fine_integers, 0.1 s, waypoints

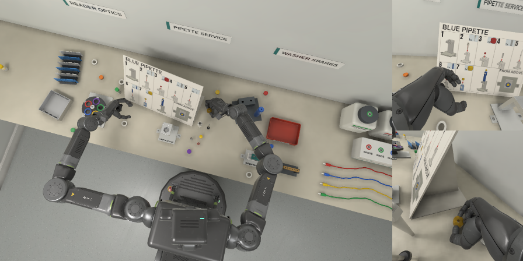R 588 44 18, -29 33 -90, 75 66 0, 12, tips 17 27 107, 17 64 108, 6 44 68, -10 40 61, -21 40 55. L 459 441 142, 14 -66 -74, -98 -20 0, 46, tips 15 -16 124, 23 -77 125, 6 -77 125, -10 -40 66, -21 -39 59. Base. Camera 220 31 1357, 18 4 -98, 24 -97 0
58787,4398,1802,-11218,-24725,-2645,1163,1719,2721,10691,1750,6408,10834,640,4360,6819,-965,3995,6087,-2074,4012,5463,45859,44125,14216,19908,-16300,7696,4572,1498,-1631,12406,2347,-7676,12491,605,-7730,12540,-1004,-4030,6556,-2129,-3875,5946,0,0,0

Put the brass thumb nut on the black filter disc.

58763,4439,4949,-11263,-24744,-2664,0,1731,3371,10413,1875,5499,10462,639,4359,6709,-973,3990,5937,-2002,4015,5498,45821,44137,14226,19910,-16294,7690,4559,1504,-1579,12406,2435,-7692,12495,600,-7778,12493,-1017,-4051,6479,-2095,-3878,5953,29,49,-3
